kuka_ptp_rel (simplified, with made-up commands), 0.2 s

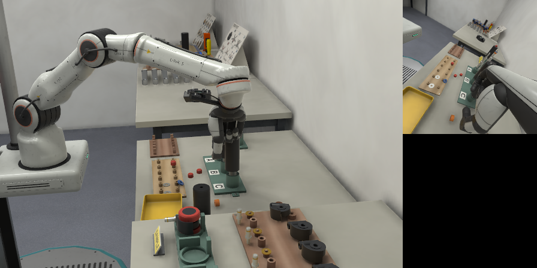R joints 32 46 59 -109 -118 106, 613 -233 163, -11 1 -99, 15 99 -1, 31, tips 22 29 160, 23 101 159, 9 62 105, -14 57 94, -30 55 85. Torso joints 397. Base. Camera 425 -1483 701, 11 93 -35, 99 -13 -3

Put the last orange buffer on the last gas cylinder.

PTP_REL {A1 -0.25, A2 7.29, A3 -6.53, A4 0.04, A5 -3.63, A6 -1.66}
GRIP(21.7)
SET_thumb({thumb_x 2.0, thumb_y 9.7, thumb_z -3.6})
SET_index({index_x -0.4, index_y 2.0, index_z 3.6})
SET_middle({middle_x 0.0, middle_y 0.0, middle_z -1.1})
